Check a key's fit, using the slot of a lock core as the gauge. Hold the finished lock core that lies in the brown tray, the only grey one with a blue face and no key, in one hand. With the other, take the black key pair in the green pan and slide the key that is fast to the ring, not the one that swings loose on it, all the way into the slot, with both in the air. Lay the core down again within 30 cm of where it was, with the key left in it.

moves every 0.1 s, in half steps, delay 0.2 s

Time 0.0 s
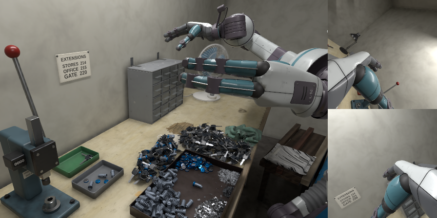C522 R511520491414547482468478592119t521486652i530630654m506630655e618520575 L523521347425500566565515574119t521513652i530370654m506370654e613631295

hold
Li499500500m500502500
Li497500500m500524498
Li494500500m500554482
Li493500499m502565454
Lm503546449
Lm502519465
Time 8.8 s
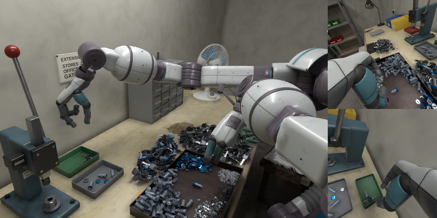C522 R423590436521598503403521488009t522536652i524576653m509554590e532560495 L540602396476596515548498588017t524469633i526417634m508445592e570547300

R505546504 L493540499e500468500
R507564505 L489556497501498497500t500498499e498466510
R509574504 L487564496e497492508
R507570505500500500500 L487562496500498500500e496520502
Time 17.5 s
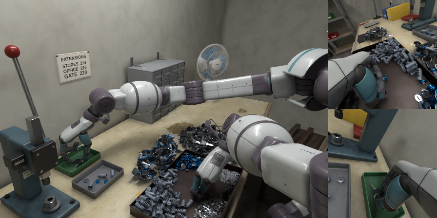C522 R417628431499600500407499463021t521529654i523586655m509554591e538582502 L532635397477596516549498587000t525456632i527427634m509445579e568554304

R497498495506482486500
R495494491508476485500t500497500i499502500m500500501
R497494490507476487500t500499500
R498496492506476490500t500498500i499502499
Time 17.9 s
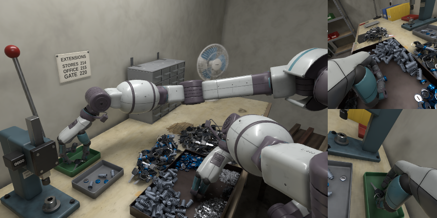C522 R417628430506600504412507453022t521528653i522587655m509555592e535579496 L532635397477596516549498587000t525456632i527427634m509445579e568554304

R501498493505478493500t500499500
R502500495504478495500i500501500
R504500494502478499500e494488488
R503500496500478500500t500504500i500497500m500500498
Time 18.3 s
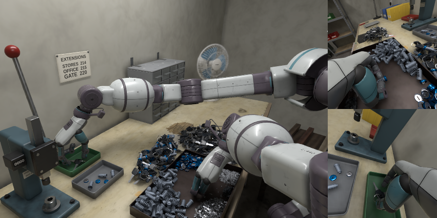C522 R418627428510599509422514438025t521527653i522589654m509554593e533576489 L532635397477596516549498587000t525456632i527427634m509445579e568554304

R504500498500480500500t500501500i500499500m499500500
R504502498499486498500
Rt500498500m500500501
hold
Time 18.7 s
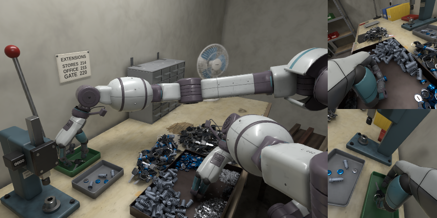C522 R419627428509599510432514428023t521528653i522588655m508554593e532575487 L532635397477596516549498587000t525456632i527427634m509445579e568554304

hold
R500492500t500501500i500498500 L497500499
R500482500t501505499i501494499m500500497 L497494499
R500470500t500503500i500497500m499500500 L500488500
R500468500500502500500t500502500i500498500m500500501 L500482500m500500501e500484496
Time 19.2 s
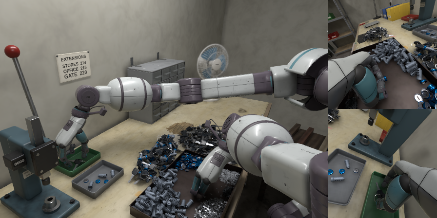C522 R419626428509599510432514428023t521528653i522588655m509554593e532574487 L532635397477596516549498587000t525456632i527427634m509445579e568554303

R497472504499506503500t500504500i500496500m500500498 L500478500t500499500i500501500m500500503e500480496
R497484508496510506500t500501500i500499500m500500501 L500474500m500500504e501482497
R498492510493514508500t500501500i500498500m500500501 L500470500e502480495
R499498512491516509500t500499500i500502500 L500466500m500500502
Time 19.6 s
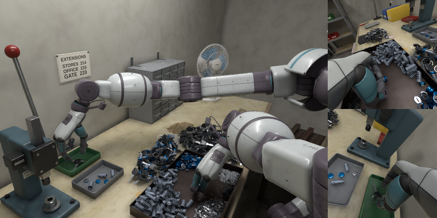C522 R418620428508599510430513430016t521532653i523583655m509554591e532573490 L532631397477596516550497587000t524456633i527427635m509445581e568551303

R500498509491516509500 L500460500
R498498510491516509500 L500456500m500501501
R498498510491516509500 L500460500e503474496
R498500510491514509500 L500466500m500500501e503474496
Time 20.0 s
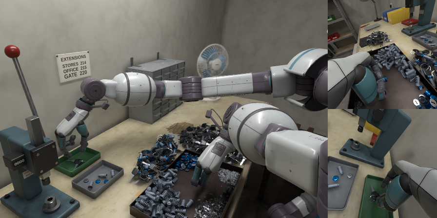C522 R418619430502600503422504438017t521532653i523584655m509554593e535576499 L532623397477596516549497587000t524456633i527427635m509445584e569547302

R501502506496510505500 L500480500
hold
R499500498500500500500
hold
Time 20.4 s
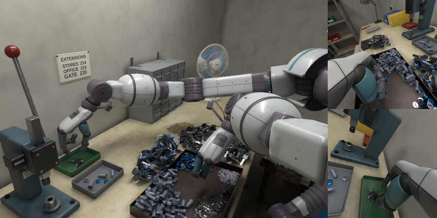C522 R417619431498600499416497445018t521532653i523585655m509554593e537578503 L532617397477596516549497587000t524456633i527427635m509445585e569543302

Lt500498499i500502499
Lt501497499i501503499m500500498
Lt501496499m500500497
R500500500 Lm500500496
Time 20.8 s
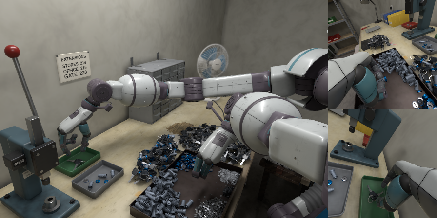C522 R417619431498600499416497445018t521532653i523585655m509554593e537578503 L532617397477596516549497587000t524456633i527427635m509445585e569543302

Li500503499
Lm500499497
hold
hold
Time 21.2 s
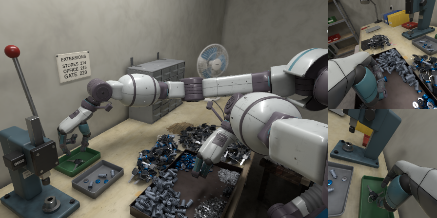C522 R417619431498600499416497445018t521532653i523585655m509554593e537578503 L532617397477596516549497587000t525455633i527428635m509445581e569543302

Rt500495501i499506501
Rt500484503i499517502
Rt500469502i499529502
Rt501466499i500528499
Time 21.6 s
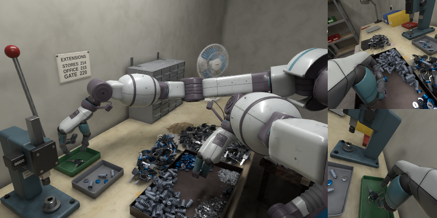C522 R417619431498600499416497445028t521525654i522592656m509554593e537578503 L532617397477596516549497587000t525455633i527428635m509444579e569543302

Rt501476497i500526495
Rt500486497
Rt500491498
Ri500507498
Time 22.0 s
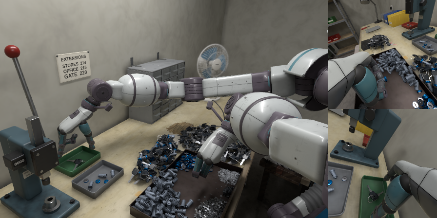C522 R417619431498600499416497445076t522491653i522622655m509554593e537578503 L532617397477596516549497587000t525455633i527428635m509444579e569543302

hold
hold
R500502500t500502501i500497501 L490488498509494509500
Rt500505501i500493501 L479478495519486520500
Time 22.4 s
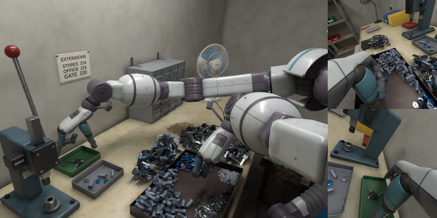C522 R417619431498600499416497445085t522486652i522629653m509554593e537578503 L532617397477596516549497587000t525455633i527428635m509444579e569543302

R502502499500498500500t500508501i500490501 L476476492524484521500
R502504499t500510501i500490500 L476476492525484523500t501496498i501504498e518512473
Rt500511501i500490500 L474474493523484524500t501497499
R500504500500498500500t499509500i499490500 L473474496523482524500e513528478
